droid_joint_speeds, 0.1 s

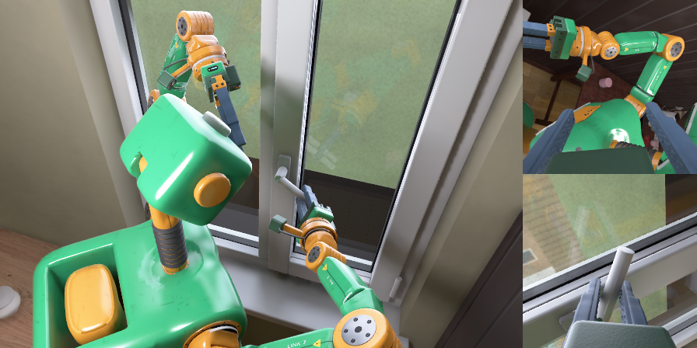R joints 130 29 -121 123 -23 -14 -101, 365 130 1278, 33 91 -25, -49 -6 -87, 20. L joints 160 47 -89 69 -17 106 -122, 207 112 1477, 5 -76 -65, -21 -64 74, 80. Torso joints 932. Camera 16 -408 1885, 31 69 -65, 91 -40 1

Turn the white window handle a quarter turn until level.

[1.16, -0.54, -0.41, -0.19, 0.24, 0.35, -0.17, 1.00, 0.03, 0.06, 0.01, 0.01, 0.01, 0.05, 0.02, 0.00, 0.000]
